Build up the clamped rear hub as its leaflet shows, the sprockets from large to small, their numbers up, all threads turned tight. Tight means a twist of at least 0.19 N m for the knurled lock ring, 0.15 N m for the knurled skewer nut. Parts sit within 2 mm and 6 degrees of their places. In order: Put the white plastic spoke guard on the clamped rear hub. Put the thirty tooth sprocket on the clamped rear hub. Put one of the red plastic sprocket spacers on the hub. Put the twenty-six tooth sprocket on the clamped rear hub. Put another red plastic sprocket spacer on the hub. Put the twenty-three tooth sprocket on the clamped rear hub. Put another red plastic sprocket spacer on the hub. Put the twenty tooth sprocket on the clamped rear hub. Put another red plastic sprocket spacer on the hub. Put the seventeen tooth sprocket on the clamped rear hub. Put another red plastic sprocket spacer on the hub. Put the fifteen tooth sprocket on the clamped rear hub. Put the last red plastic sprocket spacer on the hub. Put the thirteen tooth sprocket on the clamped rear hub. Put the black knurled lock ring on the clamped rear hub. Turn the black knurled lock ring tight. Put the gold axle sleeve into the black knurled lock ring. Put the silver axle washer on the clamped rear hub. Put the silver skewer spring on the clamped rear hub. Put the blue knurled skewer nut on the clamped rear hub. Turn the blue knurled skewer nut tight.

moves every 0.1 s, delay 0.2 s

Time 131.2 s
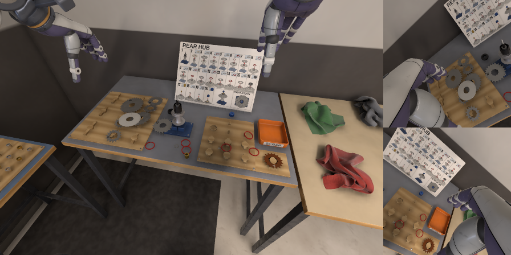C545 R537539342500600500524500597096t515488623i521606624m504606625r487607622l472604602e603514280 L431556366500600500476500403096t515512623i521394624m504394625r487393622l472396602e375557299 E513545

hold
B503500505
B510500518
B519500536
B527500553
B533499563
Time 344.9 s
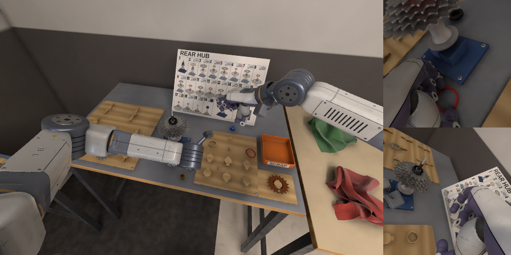C545 R531599362485598515429479567030t516516607i516578608m506543574r490540566l478539560e614563282 L490651352516598514572498431022t516479607i517428607m506456567r490460559l479460554e421582326 E513545

hold
Lm500499498r500499499l500499499
L500498500
L500493500
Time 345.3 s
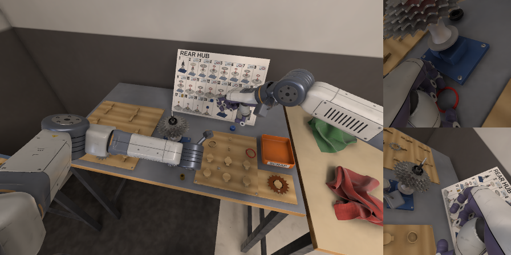C545 R531599362485598515429479567030t516516607i516578608m506543574r490540566l478539560e614563282 L490651352516598514572498431022t516479607i517428607m506456563r490459557l478459551e421582326 E513545

L502486497r499498499
L504480493t501494498i501507499
L508474486t500496498i500504499
L512468480m500500502r500500501l500500501
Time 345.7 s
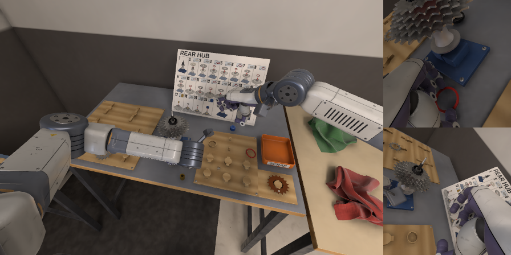C545 R531599362485598515429479567030t516516607i516578608m506543574r490540566l478539560e614563282 L490647351516598514572498431023t516479607i517428607m506455562r490457556l478458551e421581326 E513545

L514462474499503500500t500497499r500501502e511488507
L513456473500505500500t500497499e510483508
L509449480500508500500t500496499i501506498e506468510
L505444490500509500500t500495499m500500499r500499499e501450511
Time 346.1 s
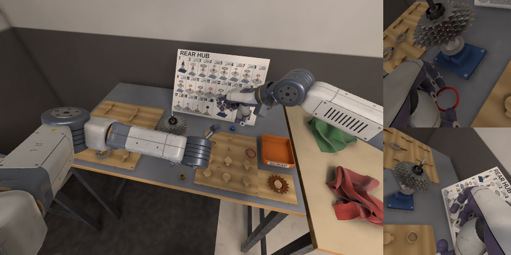C545 R531599362485598515429479567030t516516607i516578608m506543574r490540566l478539560e614563282 L494636344517598513571497430022t517479606i517428608m506455564r490457557l478458552e423578328 E513545

L501441497499509500500i501507498l501500499e498435508
Re500499500 L500441501499509500500t500493498i501508497e494429503
L496445510499509501500t500494498i501507498e484437496
L491452522500510500500t500496499i501505499e475457489
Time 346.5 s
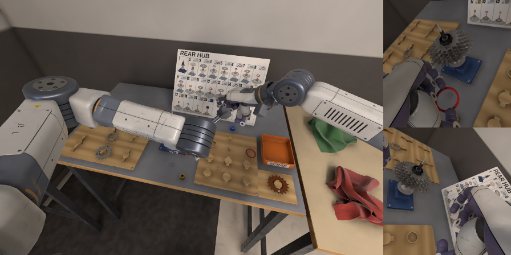C545 R531600362485598515429479567030t516516607i516578608m506543574r490540566l478539560e614564282 L497611339518598511562497421022t517479607i517428608m506455563r490457557l478458551e424561332 E513545

L484468537500510500500t500497499i501504499m500500501l500500501e466480486
L479486549500509500500r500501501e463494485
L477499555500509500500m500500502e467505486
L478504554500508500500t499496498i500505498m500500501e474512489
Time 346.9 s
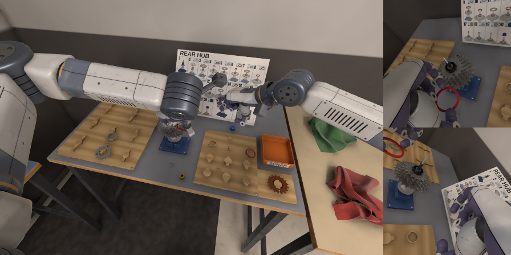C545 R531599362485598515429479567030t516516607i516578608m506543574r490540566l478539560e614563282 L492595349519598508550497414022t517479607i517428608m506455564r490457556l478458551e415542329 E513545

L480509550500507500500i501506498m500500499
L483515542501506500500t500494498r500499499l500500499
L489523526i501507497
L496530510t500493498i501508497m500500499
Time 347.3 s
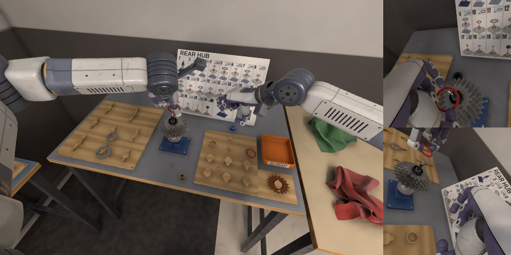C545 R531599362485598515429479567030t516516607i516578608m506543574r490540566l478539560e614563282 L484596370520598505541497409022t516479607i517428608m506455564r490458557l478458552e404545324 E513545

L500534501
L501531499t500495499i501506498r500500499
L500520499t500497499i500504498l501500500e500506500
L500508500m500500501r500500501l501500501
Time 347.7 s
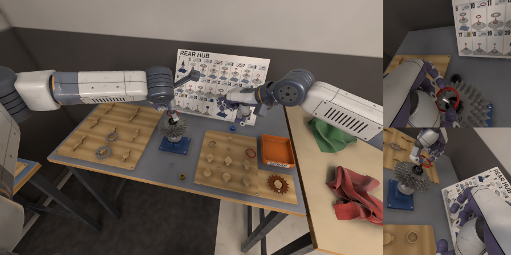C545 R531599362485598515429479568030t516516607i516578608m506543574r490540566l478539560e614563282 L483606374520598506539497408022t516479607i517428608m506455563r490457556l478458551e403550324 E513545

Lm500500502r500501502
Ll501501502
hold
L500501499503500499500
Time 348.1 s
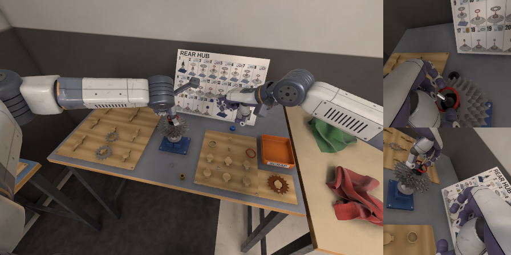C545 R531599362485598515429479567030t516516607i516578608m506543574r490540566l478539560e614563282 L483611374520598506539498408022t516479607i517428608m506455565r490458558l479459552e403552324 E513545

L500503498508501498500
L499506497512501497500
L500507497514501497500
L500506497511500497500
L500505498506500498500
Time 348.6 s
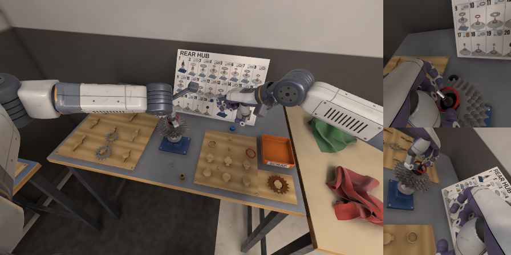C545 R531599362485598515429479567030t516516607i516578608m506543574r490540566l478539560e614563282 L483612374522596515538505408022t516479607i517428608m506455565r490458558l479459553e401554323 E513545

L500504500
L500502502
L499501503499500500500
L499500502497500499500
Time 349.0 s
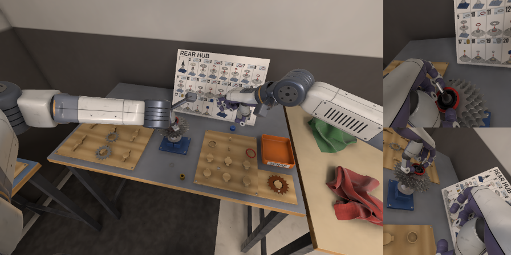C545 R531599362485598515429479567030t516516607i516578608m506543574r490540566l478539560e614563282 L483614374525594525538514409022t516479607i517428608m506455565r490458558l479459553e400557322 E513545

L499500502495500498500
L500501502494500497500m500501501
L500501501494500497500
L500501501494500497500t500496499i501505499
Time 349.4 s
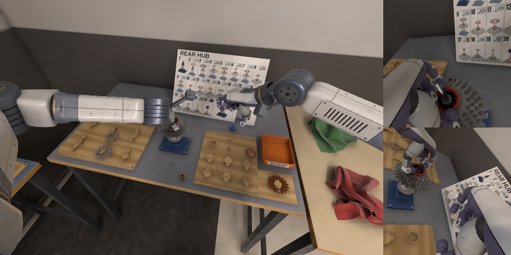C545 R531599362485598515429479567030t516516607i516578608m506543574r490540566l478539560e614563282 L482615374526594521538510408023t516479607i517428607m506455565r490458558l479459553e399557322 E513545

L500502501495500498500i501504499m500499499l500499499
L500502501496500498500t500497499
L500502500497500499500e499495500
L500502500m500500501l500500501e499496500
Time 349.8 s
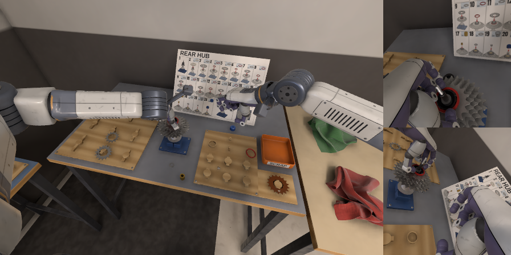C545 R531599362485598515429479567030t516516607i516578608m506543574r490540566l478539560e614563282 L483615374530594514539501408022t516479607i517428608m506456566r490458558l479459553e399557321 E513545

L500502499m500501501
hold
hold
L500500500
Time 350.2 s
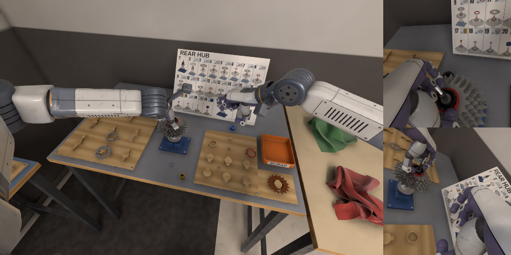C545 R531599362485598515429479567030t516516607i516578608m506543574r490540566l478539560e614563282 L483615374531594511539498408023t516479607i517428608m506455565r490458558l478459553e399555321 E513545

hold
Li500503499
Lt500499500i500501500
L500499500t500501500i500499500
Lt500504500i500497500
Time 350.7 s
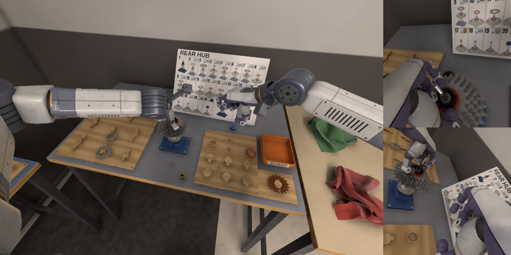C545 R531599362485598515429479567030t516516607i516578608m506543574r490540566l478539560e614563282 L483616374531595511539498408022t516479607i517428608m506456566r490458558l478459553e399555321 E513545

Lt499506501i499494500
Lt499504500m500500504r500500502l500501502
Lt500502500m500500506r500500504l500502503
Lm500500506r500501504l500501502
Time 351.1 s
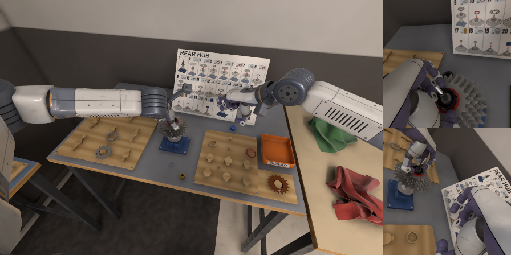C545 R531599362485598515429479567030t516516607i516578608m506543574r490540566l478539560e614563282 L483615374531595511539498408027t516483607i517425608m506456566r490458558l478459553e399555321 E513545

L500496500t500505507i499494508m500500504r500500503l500500502
L500489500m500500503r500500502
L500477500r500500502l501500502
L500464500r500500502
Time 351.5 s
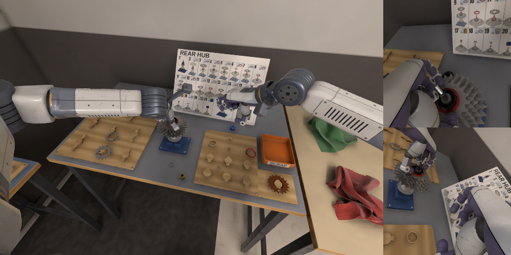C545 R531599362485598515429479567030t516516607i516578608m506543574r490540566l478539560e614563282 L483615374531595511539498408031t516485608i516422608m506456572r490459562l478460556e399555321 E513545

L492465498500499501500l500500502
L478482493501498503500r500501501
L464502489502497504500r500501501l500500501e477498482
L455514488502496505500l501501501e471503477
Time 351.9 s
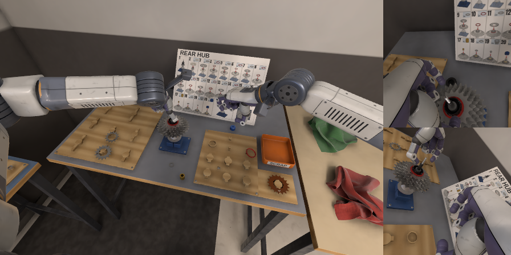C545 R531599362485598515429479567030t516516607i516578608m506543574r490540566l478539560e614563282 L482603374530595512539499408038t515490614i515417616m506456574r490459565l479460558e397551320 E513545

L452521487502495505500e471505474
L451524486503495505500r500500501
L452524486503495506500
L453523486503495506500
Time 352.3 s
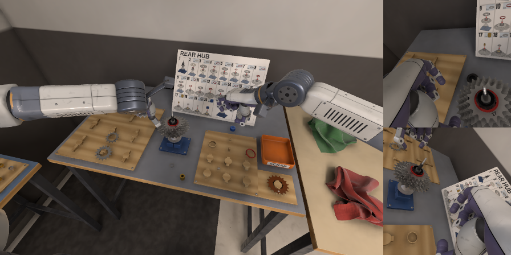C545 R531599362485598515429479567030t516516607i516578608m506543574r490540566l478539560e614564282 L465608370524596516544504410038t515490614i515417616m506456574r490460566l479461560e386552312 E513545

L452524486503495506500
L452523486503495505500
L452523486502495505500
L451524486502495506500
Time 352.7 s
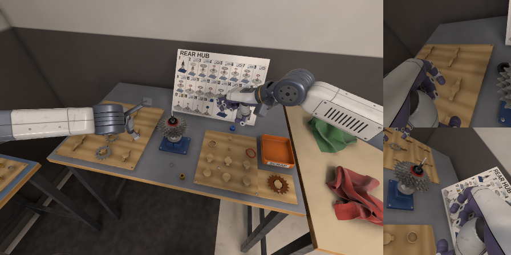C545 R531599362485598515429479567030t516516607i516578608m506543574r490540566l478539560e614563282 L445617365515597522550512414038t515490614i515417616m506456574r490460566l479461560e375555299 E513545

L452524487503495506500
L453523487503495505500
L462518489502496504500
L479509494
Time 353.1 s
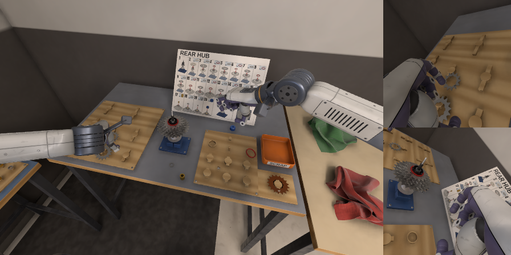C545 R531599362485598515429479567030t516516607i516578608m506543574r490540566l478539560e614563282 L427625360507597525554518417038t515490614i515417616m506456574r490460566l479461560e368557286 E513545

L495503498500499501500
hold
hold
L494511505500508499500
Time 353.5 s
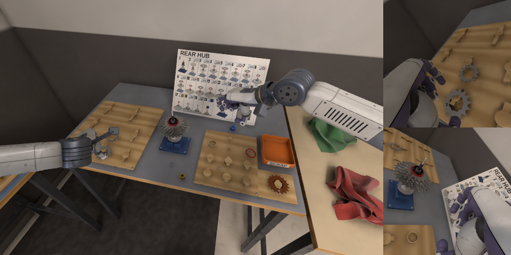C545 R531599362485598515429479567030t516516607i516578608m506543574r490540566l478539560e614563282 L415631357502596528556522420038t515490614i515417616m506456574r490460566l479461560e365557280 E513545

L487522509500515498500
L484526509499517498500
L488522508499514498500
L492518506500508499500
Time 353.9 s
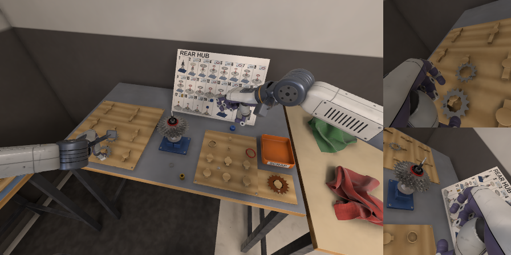C545 R531599362485598515429479567030t516516607i516578608m506543574r490540566l478539560e613563282 L413635359505596527549521415038t515490614i515417616m506456574r490460566l479461560e364557278 E513545

L496515504
L499512503
L500509502
L500505501
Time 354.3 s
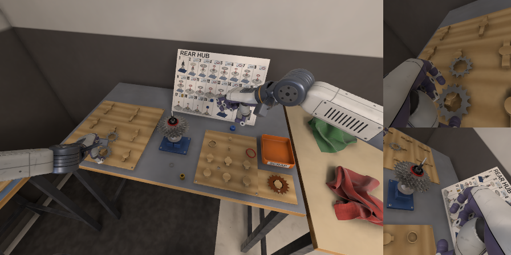C545 R531599362485598515429479567030t516516607i516578608m506543574r490540566l478539560e614563282 L409643361510596526538520410038t515490614i515417616m506456574r490460566l479461560e364557277 E513545

L500502500
hold
hold
L500502501t500495493
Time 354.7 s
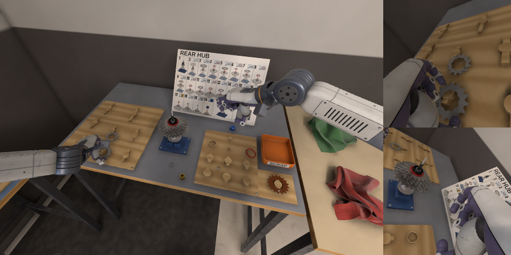C545 R531599362485598515429479567030t516516607i516578608m506543574r490540566l478539560e614563282 L409645362510596526538520410038t516489614i515416616m506456574r490460566l479461560e364558279 E513545

hold
L500502501t500497496
Lt500498503i501507499m500500499r500500499l500500499
Lt500493504i501513498m500500497r500500497l500500497
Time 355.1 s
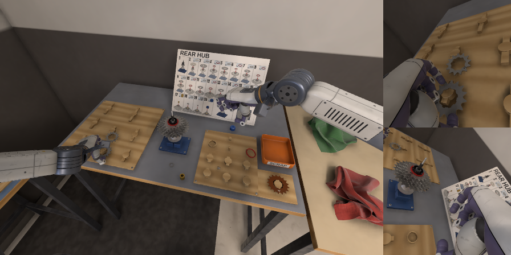C545 R531599362485598515429479567030t516516607i516578608m506543574r490540566l478539560e614563282 L409646362510596526538520410035t516486609i515415616m506456574r490460566l479461560e365558279 E513545

Lt501489502i502517497
Lt501488500m500500497r500500497l501500497
Lt501488497i502516496m500500497r500500497l501499497
Lm500500497
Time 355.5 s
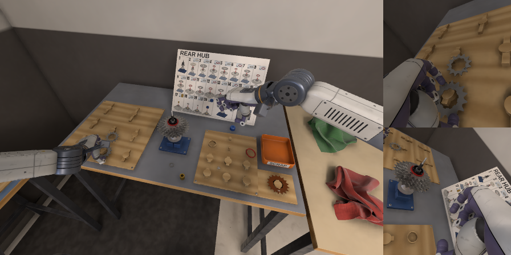C545 R531599362485598515429479567030t516516607i516578608m506543574r490540566l478539560e614563282 L409645362510596526538521410034t516486613i515417615m506456571r490460564l479461557e364558279 E513545

Lt500488497m500500497r500500497l500500498
Lm500500497r500500497l500500498
L500500499
L500498499m500500497r500499497l500499498
L501490500
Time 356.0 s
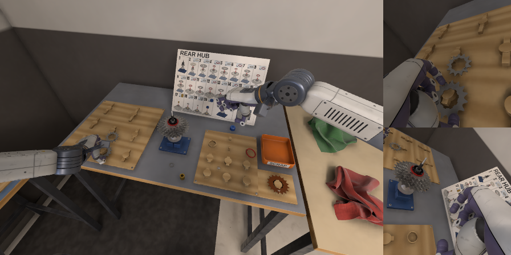C545 R531599362485598515429479567030t516516607i516578608m506543574r490540566l478539560e614563282 L409645362510596526538521410035t516486612i515417615m506456568r491460560l479460554e364558279 E513545

L502479501
L508471502499501499500m500499498r499499499l500499499
L518469503498503499500
L530467506497505499500
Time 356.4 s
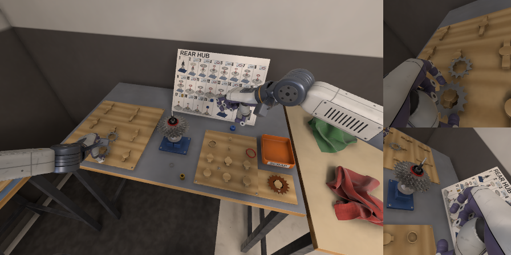C545 R531599362485598515429479568030t516516607i516578608m506543574r490540566l478539560e614563282 L410642362510596526538520410035t516486612i515417615m506456564r491459557l479459552e364557277 E513545

L538467508496506499500r500498499
L544465510496507499500
Re500500501 L545465510496507499500e510495526
L546464509496507498500
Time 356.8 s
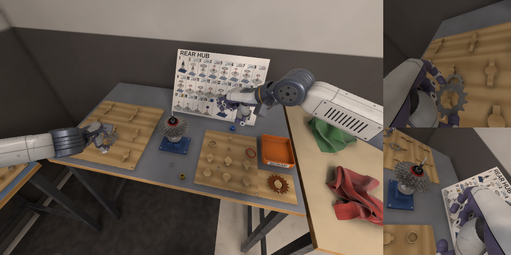C545 R531599362485598515429479567030t516516607i516578608m506543574r490540566l478539560e614563282 L418630363512597522534517408035t516486612i515417615m506455563r490458556l478459551e364556278 E513545

L545463509496507499500
L545465509495507499500
L545464510495507499500
L546465510495507498500
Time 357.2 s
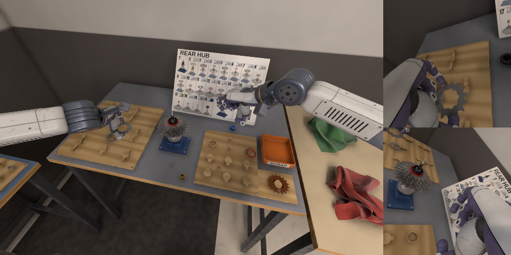C545 R531599362485598515429479568030t516516607i516578608m506543574r490540566l478539560e614563282 L438614367516598515524511404035t516486612i515417615m506455563r490457556l478458551e369553289 E513545

L547468510495508498500
L549472510495508498500e529485535
L552479511496506498500e535484537
L552490510497505499500
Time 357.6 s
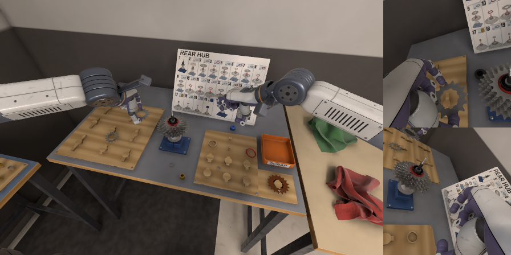C545 R531599362485598515429479567030t516516607i516578608m506543574r490540566l478539560e614563282 L457600370519598506514503401035t516486612i515417615m506455563r490457556l478458551e378549302 E513545

L548502510497505499500
L535514507498504499500
L517524504499502499500
L503530501
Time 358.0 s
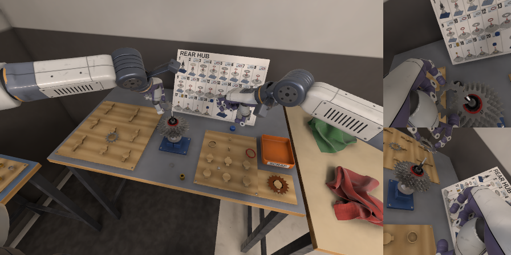C545 R531599362485598515429479568030t516516607i516578608m506543574r490540566l478539560e613563282 L477596373520598499506498400035t516486612i515417615m506455563r490457556l478458551e392545316 E513545

L499532500
L499525499e501508501
hold
L500503500
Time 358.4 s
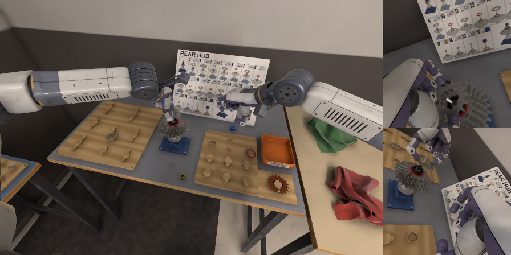C545 R531599362485598515429479567030t516516607i516578608m506543574r490540566l478539560e614563282 L482607374521598497504496400035t516486612i515417615m506455563r490457556l478458551e396550319 E513545

hold
hold
L499502498507500501500
L500504495513499502500
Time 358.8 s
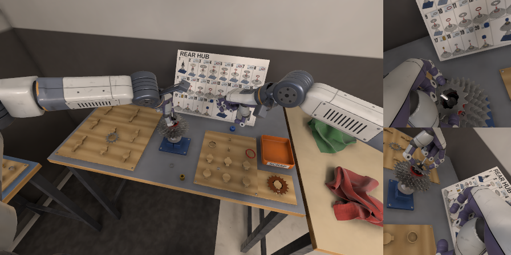C545 R531600362485598515429479567030t516516607i516578608m506543574r490540566l478539560e614564282 L482611374521598498504497400035t516486612i515417615m506455563r490457556l478458551e395551319 E513545

L500506493517499503500
L500505494517499503500
L500505496511500502500
L501504499t499487497i501515498
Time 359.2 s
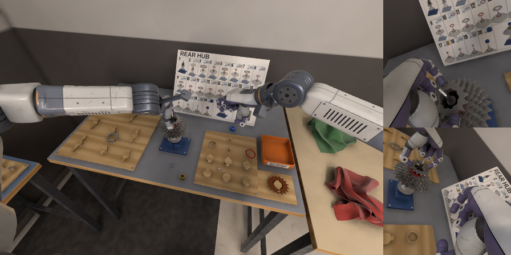C545 R531600362485598515429479567030t516516607i516578608m506543574r490540566l478539560e614564282 L482612373519597512505511401035t516486612i515417615m506455563r490457556l478458551e395554319 E513545

L500503502
L500502502
L499501503
L499501503
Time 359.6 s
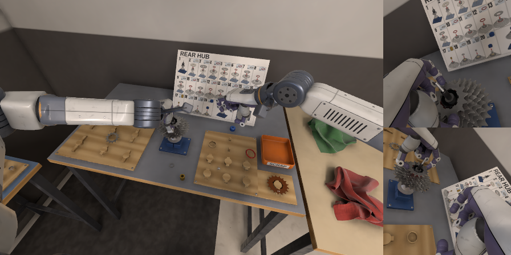C545 R531600362485598515429479568030t516516607i516578608m506543574r490540566l478539560e614564282 L482614373517596521505521402035t516486612i515417615m506455563r490457556l478458551e395556318 E513545

L499501503496500499500
L499501502493499499500
L499501503491499499500e502491503
L499501502490500500500
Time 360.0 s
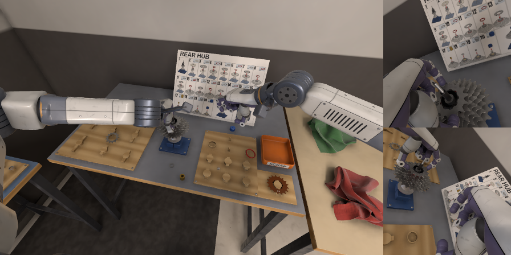C545 R531600362485598515429479567030t516516607i516578608m506543574r490540566l478539560e614564282 L482614374518596520505519402035t515487612i515418616m506455563r490457556l478458551e395556319 E513545

L499501502490500500500
L499501501492500500500
hold
L499501499498500500500
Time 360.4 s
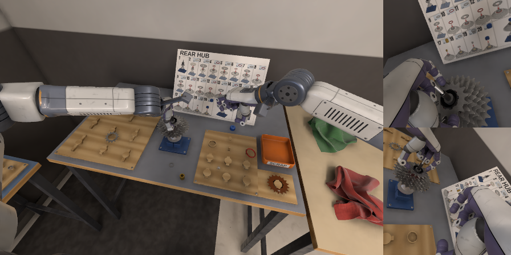C545 R531599362485598515429479567030t516516607i516578608m506543574r490540566l478539560e614563282 L482614374518598509505508400035t515487612i515418616m506455563r490457556l478458551e396552320 E513545

hold
hold
L499499500t500490498i502511498
L499498500t500497499i501504499
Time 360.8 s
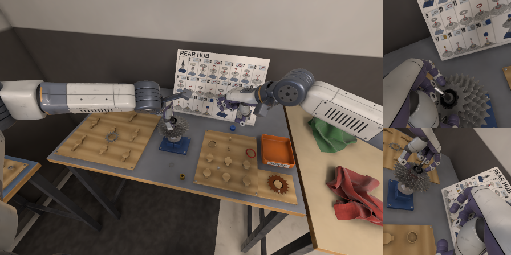C545 R531599362485598515429479567030t516516607i516578608m506543574r490540566l478539560e614563282 L482614373518598503505502400035t515487612i515418616m506455563r490457556l478458551e396552320 E513545

Lt500501502i500499502
L500498499t500501503i499498504
L500499499
Lt500502503i500499501m500500501
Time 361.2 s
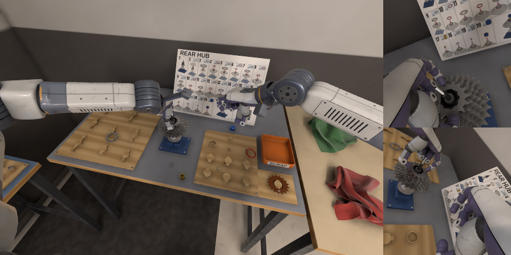C545 R531599362485598515429479567030t516516607i516578608m506543574r490540566l478539560e614563282 L482614373518598503505502400036t516487612i516418616m506455563r490457556l478458551e396552320 E513545

hold
Lt500502502
Lt500501501
L500501500
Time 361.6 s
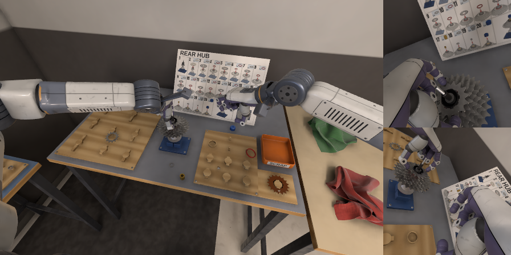C545 R531599362485598515429479567030t516516607i516578608m506543574r490540566l478539560e614563282 L482613373518598503505502400038t515489616i515416619m506455563r490457556l478458551e396552320 E513545

hold
hold
Li499499500
hold
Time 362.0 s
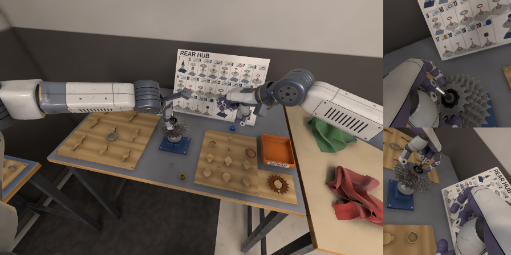C545 R531599362485598515429479567030t516516607i516578608m506543574r490540566l478539560e614563282 L482613373518598503505502400040t516490617i515416619m506455564r490457556l478458551e396552320 E513545

hold
R512513497498510499500t500501500i500499500 L501493500500500499500i500500501
R525527494497519498500t500506500i500494499m500500498r500500498l500500498 L501483500
R533535492496525497500t500502500i500498499m500501500r500500499l501500500 L500468499i501501500m500501501r500501502l500501501
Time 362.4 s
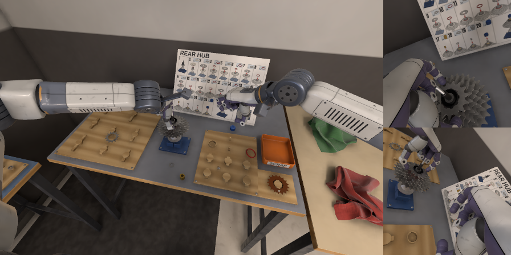C545 R531599362485598515430479568030t516516607i516578608m506543574r490540566l478539560e614563282 L482613373518598503505502400040t516490617i515415619m506455564r490457556l478458551e396552320 E513545

R533534492496525497500t500500499i500501500m500500501r500500501 L496459499501502500500t500501500m500501505r500502504l500501503
R533535492496525497500r500500501l500500501 L479463498505511500500i500500499m500500506r500504505l500501503
R532534493496525497500i500501500m500500501 L460474498510519500500t500502500i500499499m500500506r500501506l501501505e456496460
R531534493496525497500 L447481496512524500500m500500505r500500504
